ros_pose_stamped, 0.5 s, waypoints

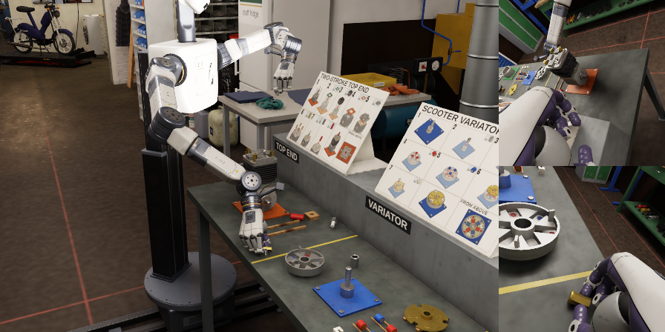R 630 -526 -4, 34 7 -94, 20 -98 0, 2, tips 18 34 106, 18 58 107, 7 43 70, -10 40 62, -21 39 56. L 396 153 322, -1 0 -100, -7 100 0, 15, tips 17 -26 106, 17 -68 107, 7 -43 74, -10 -40 66, -22 -40 59. Base. Camera 1137 -1717 787, -40 84 -36, 91 43 -1
right_pose: {position: {x: 0.6298, y: -0.5263, z: -0.0044}, orientation: {x: -0.980, y: -0.097, z: -0.175, w: 0.016}}
right_gripper: {position: 0.0019}
right_thumb: {thumb_x: 0.0176, thumb_y: 0.0337, thumb_z: 0.1057}
right_index: {index_x: 0.0184, index_y: 0.0577, index_z: 0.1075}
right_middle: {middle_x: 0.0065, middle_y: 0.0435, middle_z: 0.0699}
right_ring: {ring_x: -0.0097, ring_y: 0.0401, ring_z: 0.0621}
right_little: {little_x: -0.0208, little_y: 0.0395, little_z: 0.0561}
left_pose: {position: {x: 0.3960, y: 0.1535, z: 0.3218}, orientation: {x: 0.037, y: -0.999, z: 0.000, w: 0.003}}
left_gripper: {position: 0.0147}
left_thumb: {thumb_x: 0.0166, thumb_y: -0.0261, thumb_z: 0.1063}
left_index: {index_x: 0.0171, index_y: -0.0682, index_z: 0.1073}
left_middle: {middle_x: 0.0065, middle_y: -0.0433, middle_z: 0.0739}
left_ring: {ring_x: -0.0095, ring_y: -0.0400, ring_z: 0.0661}
left_little: {little_x: -0.0216, little_y: -0.0395, little_z: 0.0592}
base: {forward: 0.0000, left: 0.0000, turn_left: 0.000}

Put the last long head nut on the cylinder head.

right_pose: {position: {x: 0.6295, y: -0.5261, z: 0.0086}, orientation: {x: -0.980, y: -0.097, z: -0.174, w: 0.016}}
right_gripper: {position: 0.0009}
right_thumb: {thumb_x: 0.0175, thumb_y: 0.0353, thumb_z: 0.1050}
right_index: {index_x: 0.0184, index_y: 0.0540, index_z: 0.1063}
right_middle: {middle_x: 0.0066, middle_y: 0.0445, middle_z: 0.0653}
right_ring: {ring_x: -0.0101, ring_y: 0.0415, ring_z: 0.0584}
right_little: {little_x: -0.0210, little_y: 0.0400, little_z: 0.0528}
left_pose: {position: {x: 0.3967, y: 0.1525, z: 0.3220}, orientation: {x: 0.042, y: -0.999, z: -0.002, w: 0.003}}
left_gripper: {position: 0.0146}
left_thumb: {thumb_x: 0.0166, thumb_y: -0.0259, thumb_z: 0.1063}
left_index: {index_x: 0.0168, index_y: -0.0682, index_z: 0.1072}
left_middle: {middle_x: 0.0065, middle_y: -0.0434, middle_z: 0.0737}
left_ring: {ring_x: -0.0096, ring_y: -0.0401, ring_z: 0.0661}
left_little: {little_x: -0.0214, little_y: -0.0395, little_z: 0.0588}
base: {forward: -0.0001, left: -0.0001, turn_left: 0.000}
